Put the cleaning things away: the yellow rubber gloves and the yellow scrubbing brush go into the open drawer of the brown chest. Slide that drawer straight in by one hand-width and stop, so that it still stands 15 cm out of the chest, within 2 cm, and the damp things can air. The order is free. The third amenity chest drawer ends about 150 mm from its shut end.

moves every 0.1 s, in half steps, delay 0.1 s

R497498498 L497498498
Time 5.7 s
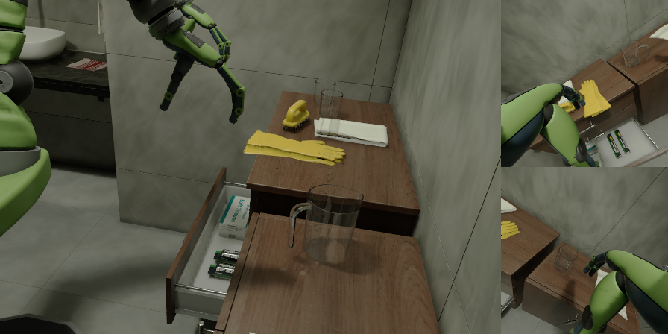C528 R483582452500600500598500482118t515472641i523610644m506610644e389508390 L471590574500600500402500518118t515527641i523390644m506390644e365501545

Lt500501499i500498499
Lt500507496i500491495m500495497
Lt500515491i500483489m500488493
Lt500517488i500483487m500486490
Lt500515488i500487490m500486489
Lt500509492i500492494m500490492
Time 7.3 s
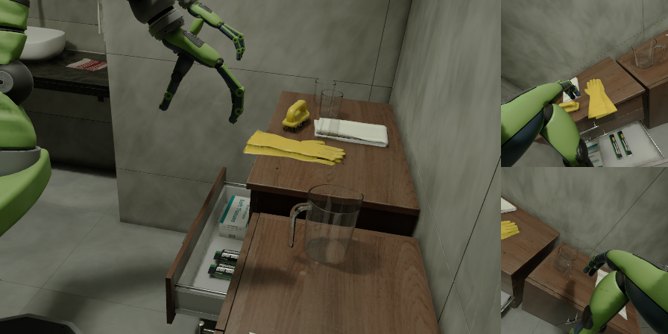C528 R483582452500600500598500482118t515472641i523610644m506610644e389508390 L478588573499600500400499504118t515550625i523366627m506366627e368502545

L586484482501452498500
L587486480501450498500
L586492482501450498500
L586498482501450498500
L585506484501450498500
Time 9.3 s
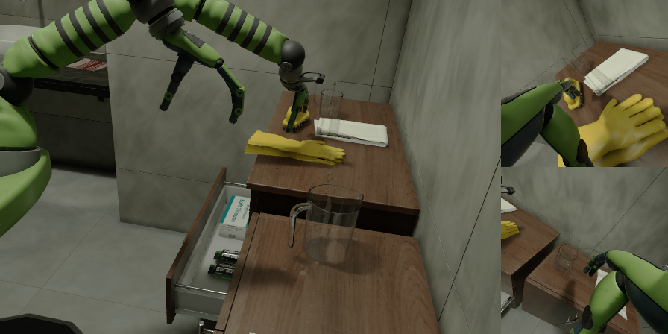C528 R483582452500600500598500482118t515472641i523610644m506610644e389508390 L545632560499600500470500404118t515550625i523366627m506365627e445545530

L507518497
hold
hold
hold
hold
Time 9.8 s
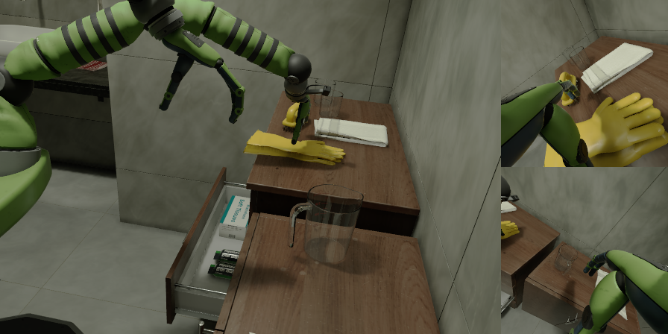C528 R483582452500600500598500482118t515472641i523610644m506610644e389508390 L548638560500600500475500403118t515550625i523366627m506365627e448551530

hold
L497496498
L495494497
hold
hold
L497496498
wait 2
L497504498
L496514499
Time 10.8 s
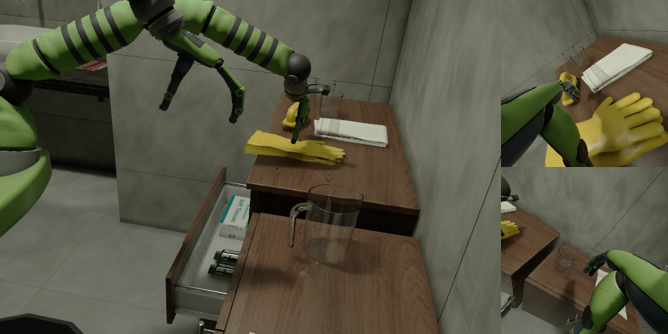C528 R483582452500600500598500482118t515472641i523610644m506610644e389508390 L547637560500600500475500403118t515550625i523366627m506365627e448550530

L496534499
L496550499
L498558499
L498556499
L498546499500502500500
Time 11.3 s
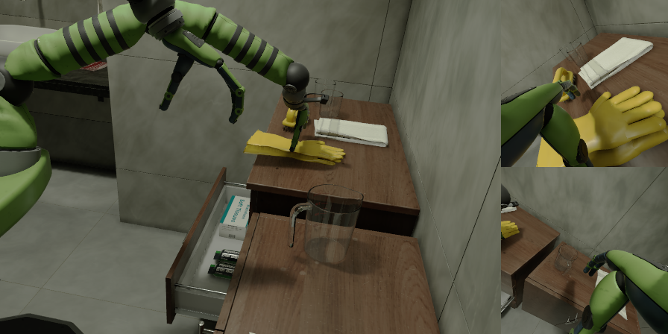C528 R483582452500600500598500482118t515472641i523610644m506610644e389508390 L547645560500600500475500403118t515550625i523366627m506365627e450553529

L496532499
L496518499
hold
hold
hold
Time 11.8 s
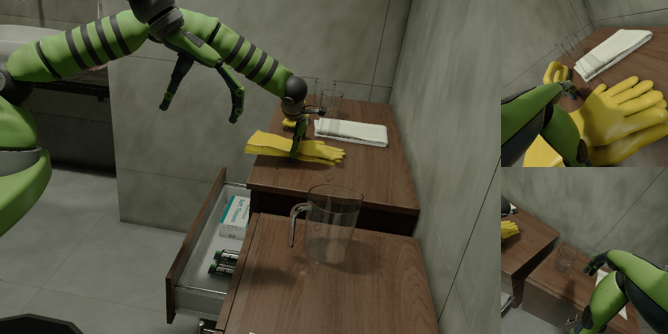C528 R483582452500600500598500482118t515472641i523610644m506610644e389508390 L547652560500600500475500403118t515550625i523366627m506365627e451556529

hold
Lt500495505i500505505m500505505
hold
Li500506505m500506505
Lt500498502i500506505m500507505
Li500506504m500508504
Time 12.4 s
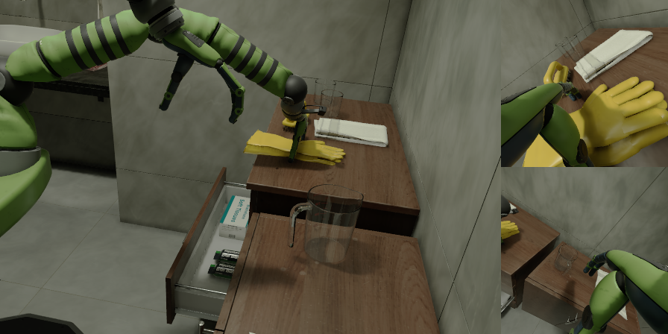C528 R483582452500600500598500482118t515472641i523610644m506610644e389508390 L547652560500600501475501403118t515545630i523372633m506369631e451556529

Lt500498502i500507504m500508504
Lt500496503i500507504m500508504
Lt500496503i500507504m500507504
Lt500496503i500507504m500507504
Lt500496503i500508504m500507504
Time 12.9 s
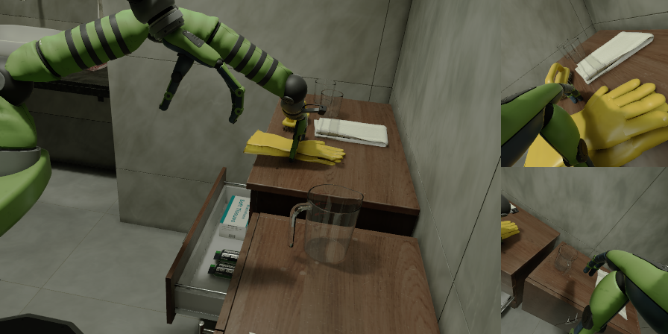C528 R483582452500600500598500482118t515472641i523610644m506610644e389508390 L547651561501600502475502403118t515541633i523377637m506374636e451556529

Li500508504m500508504
R498498499 Lt500496502i500504501m500509504
Lt500503498m500509504
Lm500510504
hold
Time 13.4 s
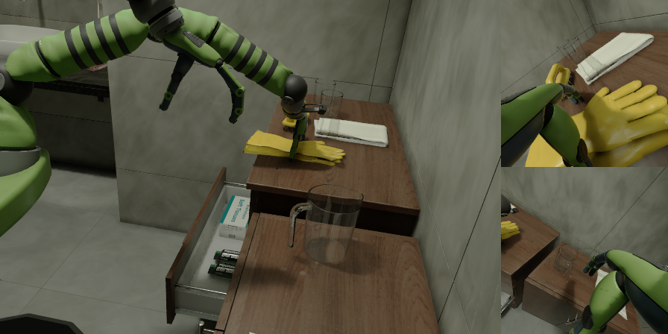C528 R483582452500600500598500482118t515472641i523610644m506610644e389508390 L547650561501600502475503403118t515541634i523381639m506376638e451556529

hold
Lm500511504
hold
hold
hold
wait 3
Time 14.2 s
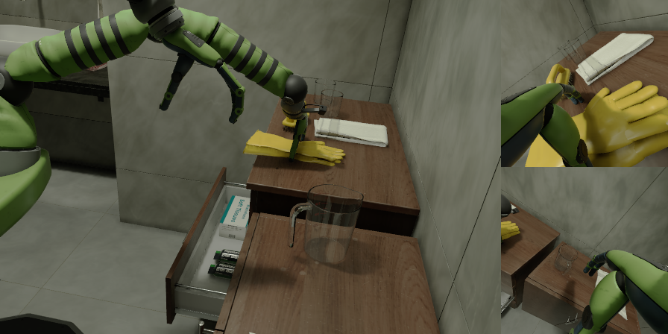C528 R483582452500600500598500482118t515472641i523610644m506610644e389508390 L547650561501600503475503403118t515542633i523381639m506376639e451556528

hold
Lt500499501m500506501
Lt500489506i500508502m500511501
Lt500479510i499517504m500516502
Lt500471511i499524504m500519503
Li499524504m500515503
L496512495m500513503
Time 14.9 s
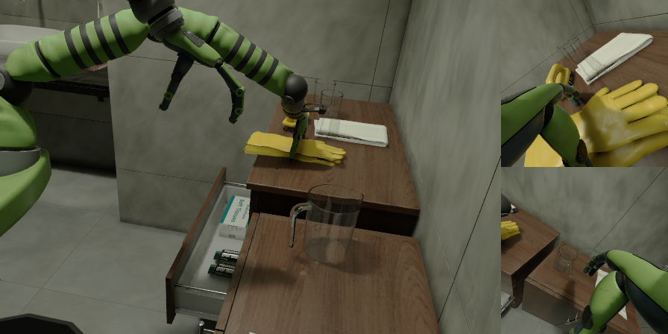C528 R483582452500600500598500482118t515472641i523610644m506610644e389508390 L548650560501600502475502403118t514530640i523390641m506388640e451556529

Lt501470506i499521504m500513503
Lt501469507i499522503m500514502
Lt502468505i499528499m500521500
Lt502467500i500524497m500516499
Lt502467501i500519497m500513499
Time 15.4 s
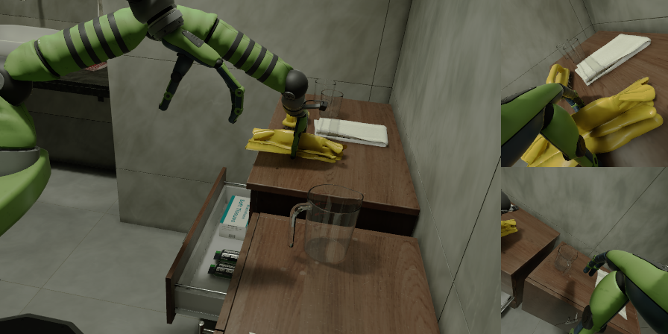C528 R483582452500600500598500482118t515472641i523610644m506610644e389508390 L548648559501600499474499403077t513509646i522421643m506414642e451555529

L494524508t503467504i500511498m500510499
L494522508t503465501m500508499
R497498500 L494518505i500506499m500506500
L493516507t503473501i500507499m500504500
L494512505t503468501i499516496m500510499
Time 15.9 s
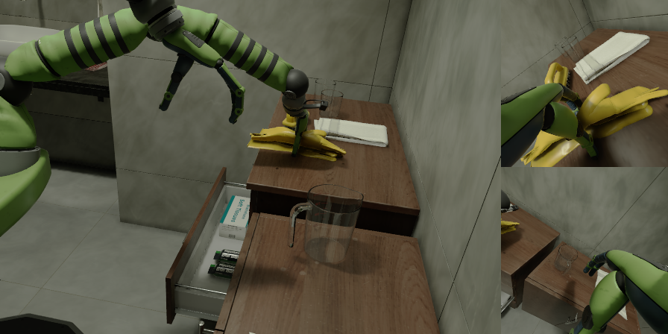C528 R483582452500600500598500482118t515472641i523610644m506610644e389508390 L548649558500600497474497403049t513493647i522430642m506428642e451556530

L494508508t503467501i499517496m500511499
L495504507i498518495
L495498507
R497498500 L495490504m500509497
L493476503
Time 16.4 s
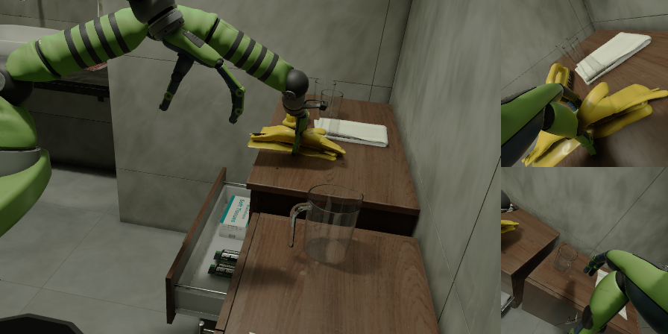C528 R483582452500600500598500482118t515472641i523610644m506610644e389508390 L547648559500600499475499403046t514491647i522431643m506430643e450555530

L490450500
L487420498
R497498498 L476396496
L465388495500500500500
L438398498497500500500
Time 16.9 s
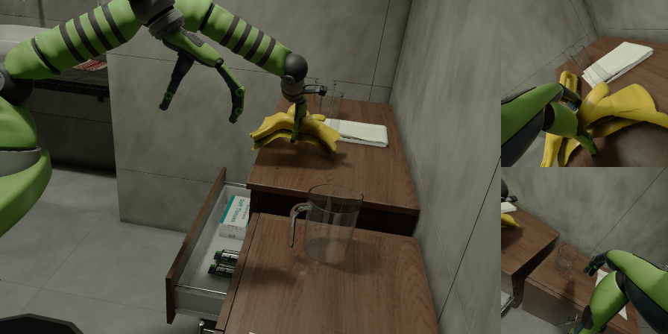C528 R483582452500600500598500482118t515472641i523610644m506610644e389508390 L545635560500600500475500403046t514491647i523431643m506430643e447548529

L412416497496502502500e424404525
L386444498493502503500
L371466500493504503500
L362482501492504504500
L359488499492504504500
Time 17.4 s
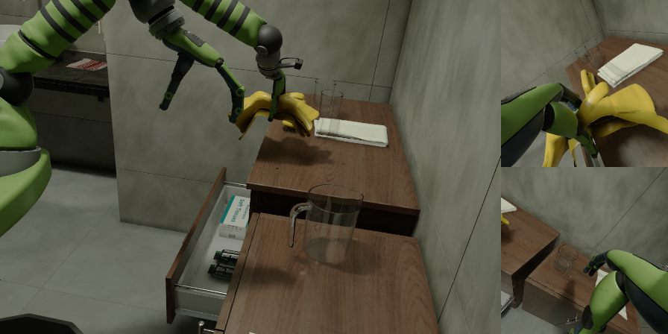C528 R483582452500600500598500482118t515472641i523610644m506610644e389508390 L525622560499600497473496404046t514491647i523431643m506430643e431527534

L359490499492504504500
L359490499492504504500
L359492499492504504500
L359498499490504503500
L366518496490504503500
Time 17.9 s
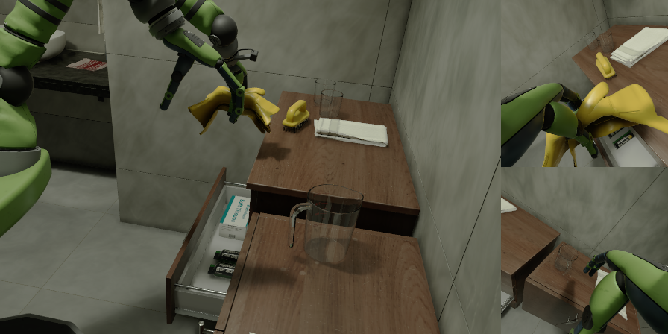C528 R483582452500600500598500482118t515472641i523610644m506610644e389508390 L495620560497600491470491405046t514491647i523431643m506430643e408512540

L374542495492504504500
L400574493492502504500
L425600492493502503500
L458620490t502468500m500511496
L479632488496502502500
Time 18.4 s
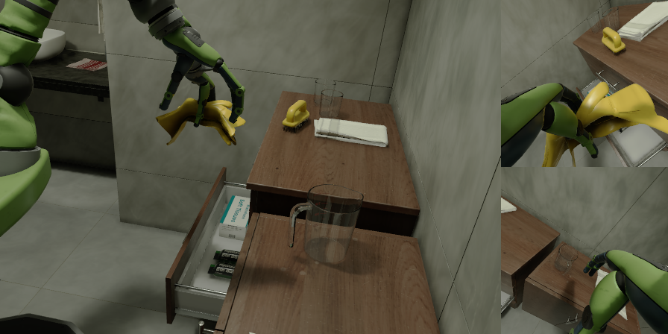C528 R483582452500600500598500482118t515472641i523610644m506610644e389508390 L474634559495599486468485406046t514491647i523431643m506430643e396508543

L494636488
L501636488497502500500e610564496
R497498498 L504636488497502500500
L504636488
L504636488497502500500
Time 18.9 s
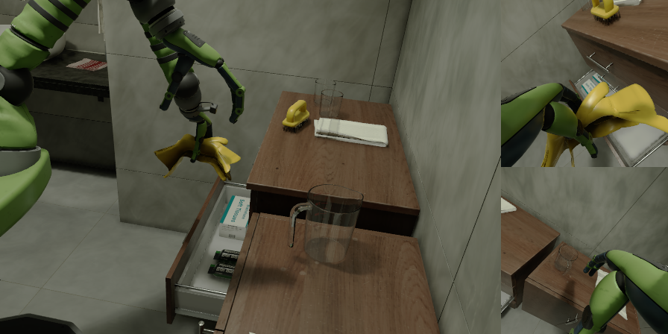C528 R483582452500600500598500482118t515472641i523610644m506610644e389508390 L473663557493598484467482407045t513490647i523430643m506429643e417518542

L504634488
L504634488497502500500
L502634490
R497498498 L502628490497500498500
L502616490497500498500
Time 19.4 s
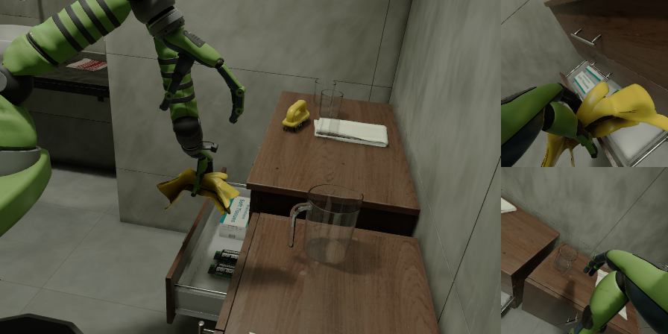C528 R483582452500600500598500482118t515472641i523610644m506610644e389508390 L474692555492598482466480408045t513490647i523430643m506429643e438539541

L501588491e536582525
L500560493e518562534
L500530497e505534528
Le500516517
hold
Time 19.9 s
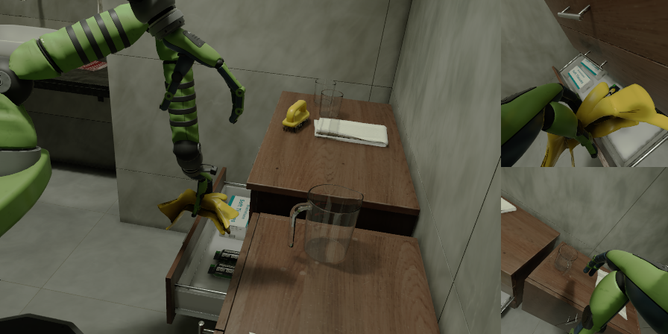C528 R483582452500600500598500482118t515472641i523610644m506610644e389508390 L475707553493598480466479408045t513490647i523430643m506429643e445555546

hold
L504508498
L512520496
L526544494
L540562491
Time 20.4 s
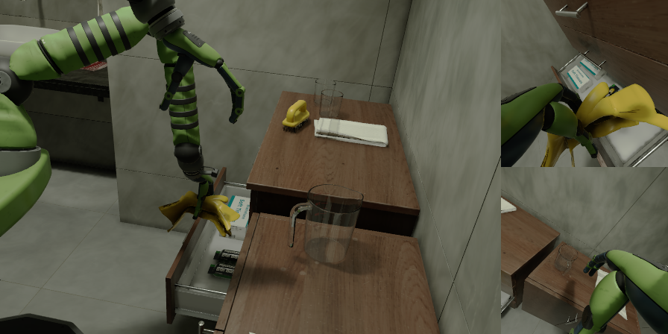C528 R483582452500600500598500482118t515472641i523610644m506610644e389508390 L476710553493598481466479408045t513490647i523430643m506429643e446557547

L552580488
L561586486
L562588485
L559588485501500496500e529600476
L551592482499500492500t504469501m499512496e523604482
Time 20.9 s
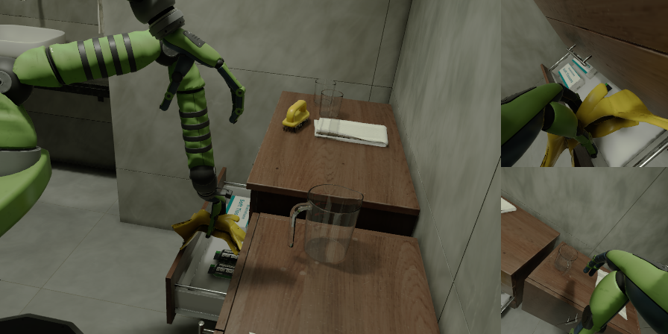C528 R483582452500600500598500482118t515472641i523610644m506610644e389508390 L488727551492598480466479408045t513490647i523430643m506429643e453574543

L545598481498500486500e514606490
Re504500501 L534606480497500483500e498622523
L525612478497500481500t498469500i499520494m500511497e479634554
L518612481498500479500e466640566
L511610484498500482500t497469499i498520494m500510498e458642561
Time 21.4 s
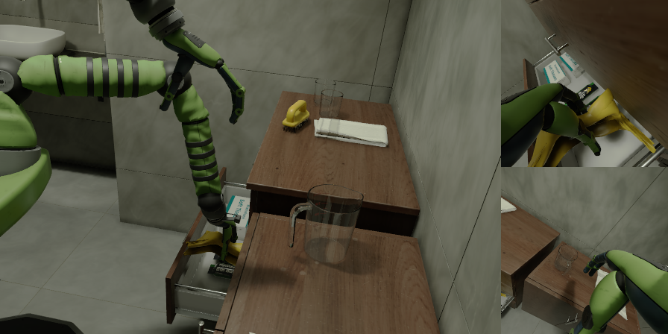C528 R483582452500600500598500482118t515472641i523610644m506610644e389507390 L498748546501598478464480409045t519489648i523429644m506430642e455597543

L509604487499500484500e452636547
L514594488499500487500e451630532
L514590488499500487500t504469500e458620507
L512590489
L510588490500500490500
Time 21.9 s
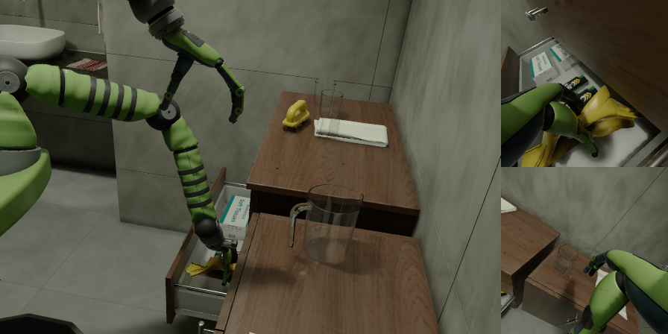C528 R483582452500600500598500482118t515472641i523610644m506610644e389508390 L501770543509597477462482409046t516489647i522429644m506429643e446625552

L510582490499500492500
L506566492
L505546493499500494500
L502526497t504469500m500512496
hold
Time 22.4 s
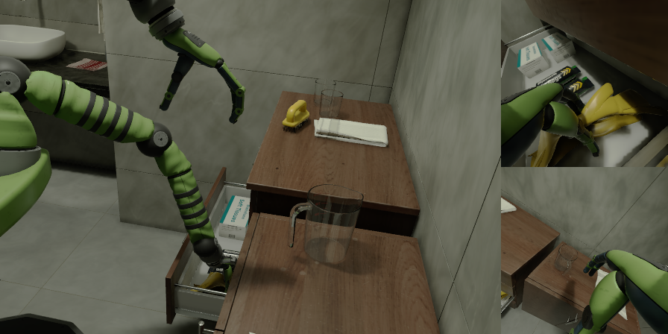C528 R483582452500600500598500482118t515472641i523610644m506610644e389508390 L503785541513596476462483409046t517489647i522429644m506429643e441643545

hold
hold
hold
hold
hold
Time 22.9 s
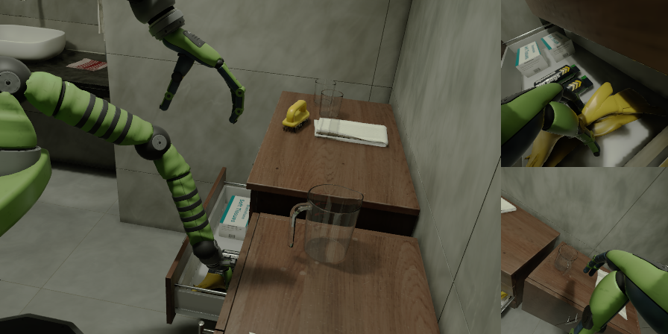C528 R483582452500600500598500482118t515472641i523610644m506610644e389508390 L504786541514596476461483409046t518490647i522429644m506429643e440645544

L500498500
L502498501
hold
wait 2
Lt502476501i499515496m499509497
Lt501492501i500505499m500503499
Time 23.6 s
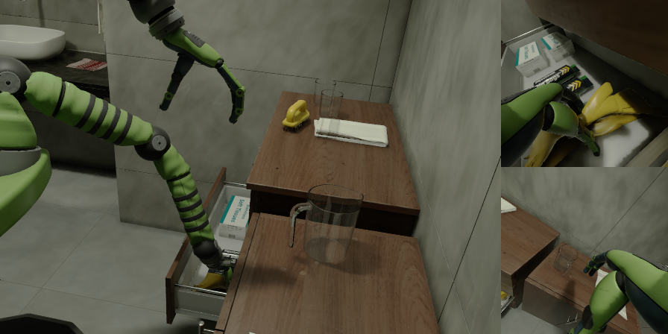C528 R483582452500600500598500482118t515472641i523610644m506610644e389508390 L504786541514596476462483409046t518490647i522429644m506429643e440645544

Lt500501500i500499500m500499500
Lt500501500
Lt500501500i500499500m500498500
Lt500502500i500498500m500498500
Lt499506499i500493500m500494500
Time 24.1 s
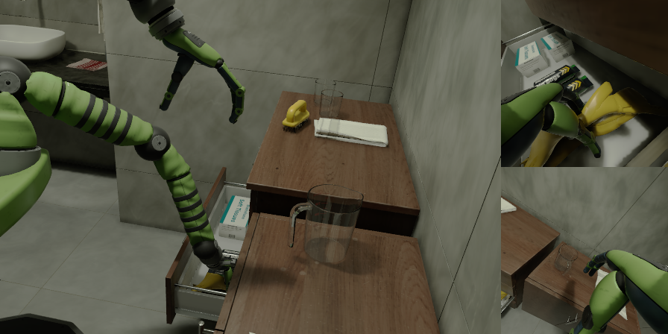C528 R483582452500600500598500482118t515472641i523610644m506610644e389508390 L504786541514596476462483409051t519492647i522426644m506427643e440645544

Lt498512497i500487499m500488500
Lt497516496i500483499m500484500
Lt498516500i500484500m500483501
Lt499506500i500491500
Lt499504498m500495500
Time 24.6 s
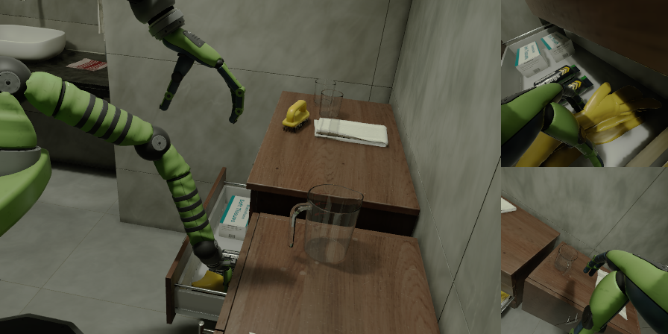C528 R483582452500600500598500482118t515472641i523610644m506610644e389508390 L504786541514596476461483409090t516510646i523405644m506406644e440645544

L498496499t499504497
L497484498t500500499
L496468499t500498501
L490440500t500498501e517442541
L484414501t500499501e508420569
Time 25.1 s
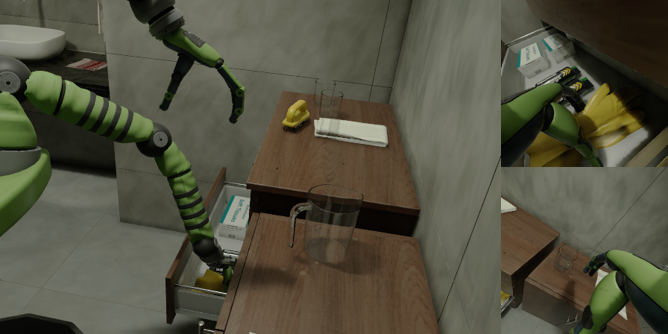C528 R483582452500600500598500482118t515472641i523610644m506610644e389508390 L504783541514596476462483409093t515512644i523404643m506404644e441643545

L478392504e497410591
L472378505e484404599
L462374505e474406599
L454370507e467404596
L445370508e462402588
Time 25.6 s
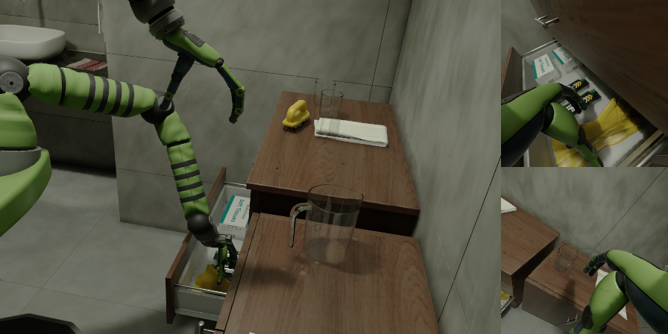C528 R483582452500600500598500482118t515472641i523610644m506610644e389508390 L498761542515596477462484409093t515512644i523404643m506404644e440625562

L444370510500502500500e451408588
L449368513502506501500e453404574
L457368516503510502500t500503499
L471364521505514503500t500499500
L481362523507518505500t500499500
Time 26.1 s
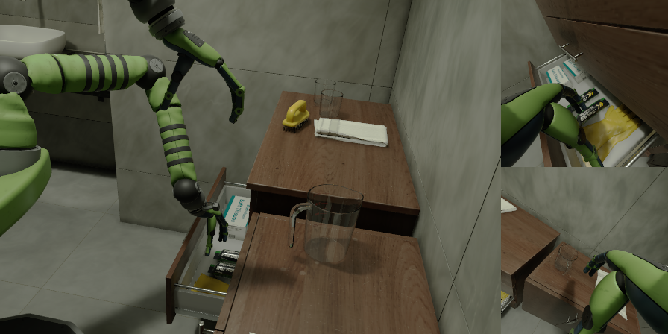C528 R483582452500600500598500482118t515472641i523610644m506610644e389508390 L488733545514596478459485410094t515513644i523404643m506404644e432604580

L493362527508524506500t500499500
L502362528511528505500t500499500
L509362529513530506500t500502499
L511360530513530506500t500499500
L511360530513530506500t500502499
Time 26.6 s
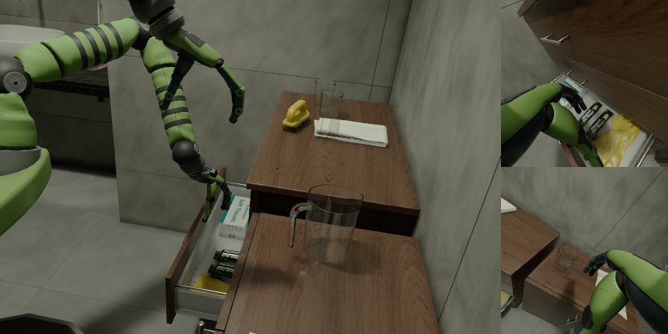C528 R483582452500600500598500482118t515472641i523610644m506610644e389508390 L488705552507598483443490418094t515512644i523404643m506404644e427575582

L511360530511530505500t500498501
L509362529511530505500t500502500e461366455
L511362530513530506500t500499501e456368447
L509362529513528506500
L511360530513528506500t500499500
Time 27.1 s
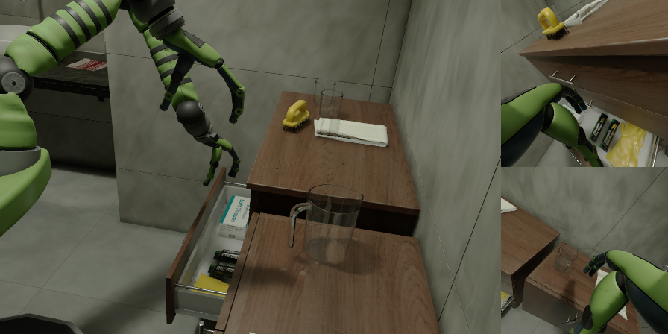C528 R483582452500600500598500482118t515472641i523610644m506610644e389508390 L490676559500600491427494432093t515512644i523404643m506404644e419546576

L511360530512530504500
L511362530512530504500t500503499
L511362530512530504500
L513362531513530506500t500499500
L519366535513534506500t500499500
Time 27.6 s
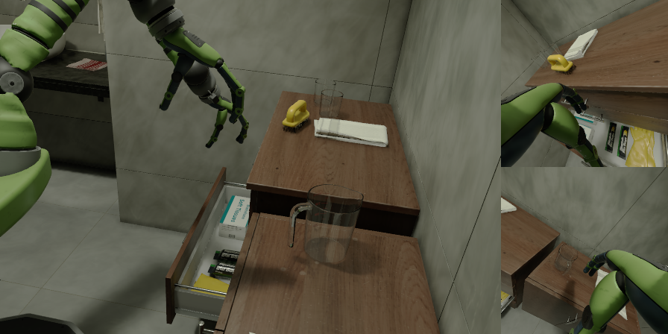C528 R483582452500600500598500482118t515472641i523610644m506610644e389508390 L492648566496600501414497448095t515514643i523404643m506404644e406525565

L531372539515536506500t500498500
L546386547517540507500
L559402551517542507500t500502500
L572424558517544507500t500498501
L582444560517544507500t500502500e529548545
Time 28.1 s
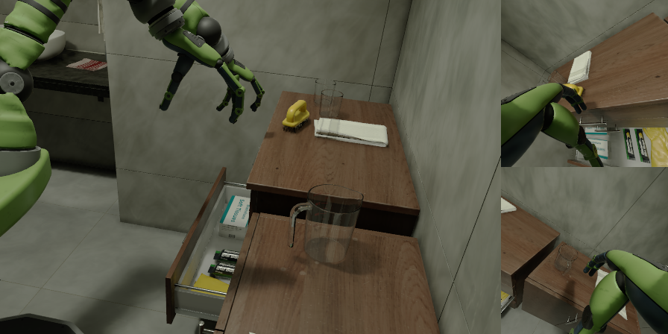C528 R483582452500600500598500482118t515472641i523610644m506610644e389508390 L501623576493599514404497473094t515513644i523404643m506404644e398517561

L592462564519544508500t500499500e547568555
L598478566520544507500
L604488568520544507500
L607494567518544505500t500502499
L608498569518544505500t500499500
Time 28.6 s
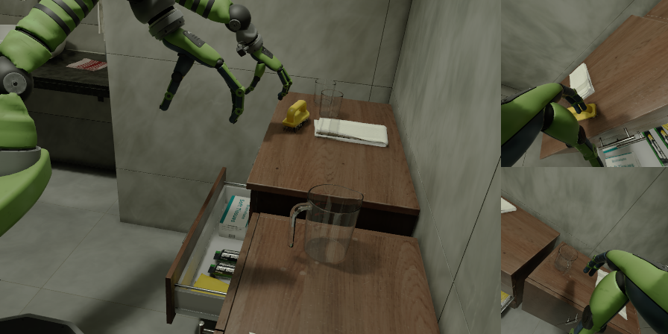C528 R483582452500600500598500482118t515472641i523610644m506610644e389508390 L522617591494596529400492504093t516512644i523404643m506404644e408531571

L608498569518544505500t500502500
L602500564518542505500t500498501
L591500559517536504500t500502500
L568500545514528505500t500499500
L546498532510520502500
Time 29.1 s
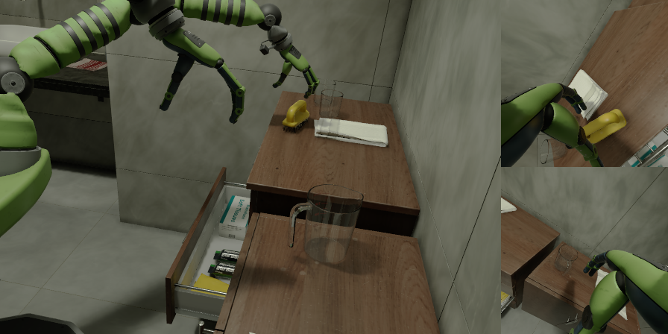C528 R483582452500600500598500482118t515472641i523610644m506610644e389508389 L545617604500592540406486532094t515513644i523404643m506404644e427556574

L525498517507512500500t500499500
Lt500502499
Lt500499500
Lt500502500
Lt500498501
Lt500502500
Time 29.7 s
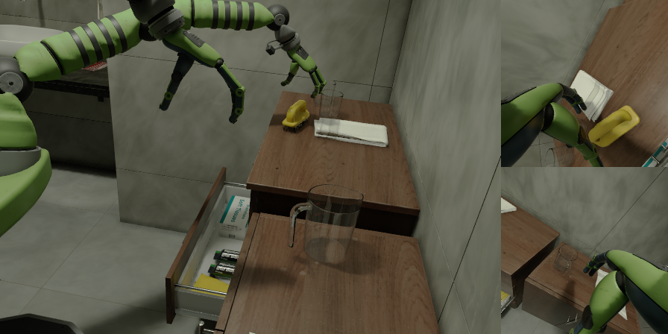C528 R483582452500600500598500482118t515472641i523610644m506610644e389508389 L550618608502590543409484538094t515513644i523404643m506404644e435565569

Lt500499500
hold
L494494498t500499500
Lt500499500
Lt500502499
L495496497t500499500
Lt500502500
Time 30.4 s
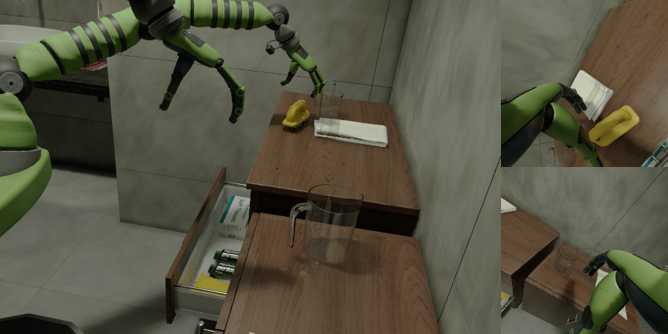C528 R483582452500600500598500482118t515472641i523610644m506610644e389508389 L549617608502590543409484538094t515512643i523404643m506404644e435564570

Lt500498501
Lt500502500
L497502498t499500502i501506500m500505500
L500508497t499490500i501512500m500511500
L501522498t500489500i500513500m500512500
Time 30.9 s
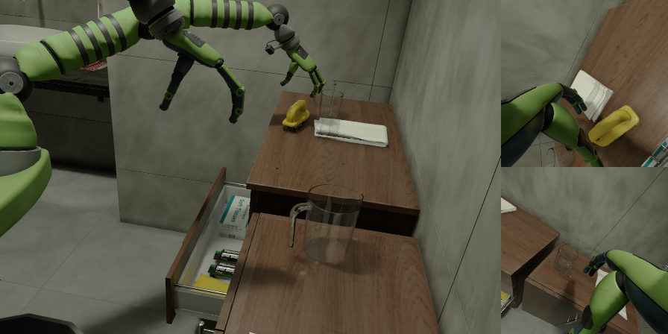C528 R483582452500600500598500482118t515472641i523610644m506610644e389508389 L549617608502590543409484538090t515512645i523408643m506407644e435564570

L504538498i500506500m500511500
L503552500500502500500t500494501i500505501m500505500
L503558500t500496501i500504501m500504500
L502554501t500494502i499504500
L502542501t500500499i500501500m500501500
